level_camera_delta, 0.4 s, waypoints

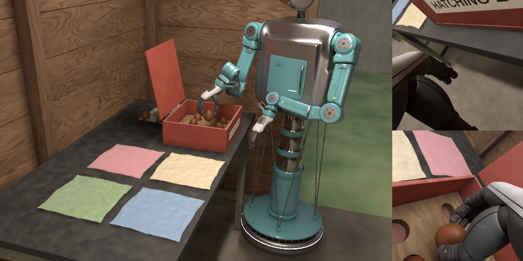R 68 672 1778, 1 100 0, -98 1 -19, 37, tips 15 19 124, 21 70 125, 4 72 125. L 316 821 1774, 7 99 7, 67 -10 73, 96, tips 15 12 123, 21 -106 124, 4 -106 125. Base. Camera 1618, 1 39 92, 100 -1 0

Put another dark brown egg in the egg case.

R512535446500524501485t501510499i500494499m500495498 L500500500 B500500500
